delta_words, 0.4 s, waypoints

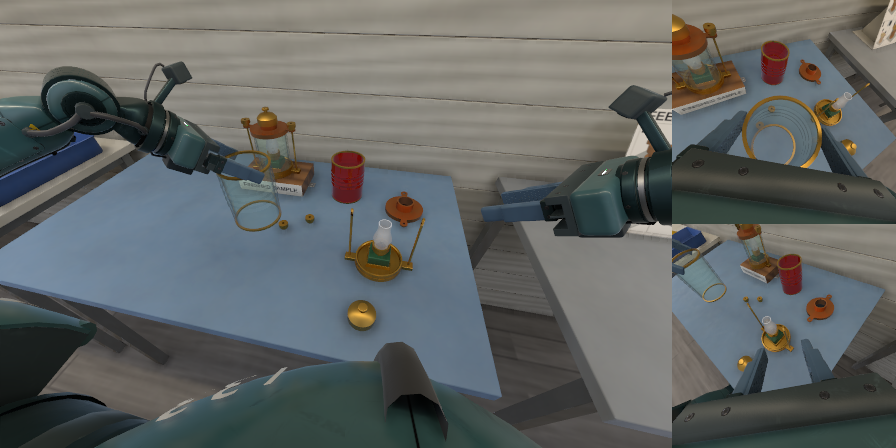R 242 225 271, -46 65 61, 80 0 60, 48. L -173 232 400, 58 67 47, 64 -1 -77, 100. Base. Head 13 44. Camera 489, 0 70 72, 100 0 0

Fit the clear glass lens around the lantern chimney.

R right 0 L right 133 up 63 near 25 tipaway 1 cw 10 close 8 B500500500
